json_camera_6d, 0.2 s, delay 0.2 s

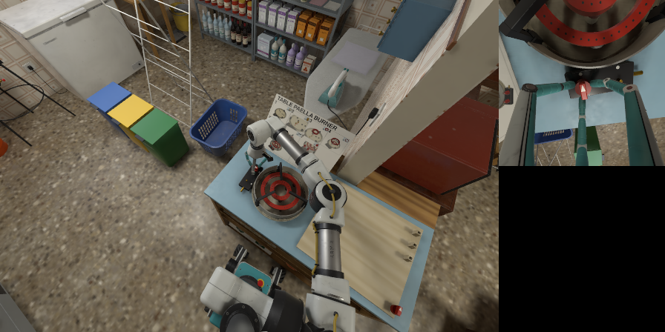R 29 8 1056, -2 49 87, -95 26 -17, 34, tips 0 -22 197, 22 13 200, -19 12 199. Base. Camera 1799, 0 -47 -88
{"arm": {"position": [0.029, 0.008, 1.056], "rotation": [0.309, 0.830, -0.464, -0.951, 0.258, -0.172], "gripper": 0.034, "thumb": [0.000, -0.022, 0.197], "index": [0.022, 0.013, 0.200], "middle": [-0.019, 0.012, 0.199]}, "base": [0.000, 0.000, 0.000]}

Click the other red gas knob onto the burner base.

{"arm": {"position": [0.029, 0.003, 1.048], "rotation": [0.309, 0.830, -0.464, -0.951, 0.257, -0.173], "gripper": 0.041, "thumb": [0.000, -0.026, 0.199], "index": [0.023, 0.014, 0.200], "middle": [-0.023, 0.013, 0.199]}, "base": [0.000, 0.000, 0.000]}
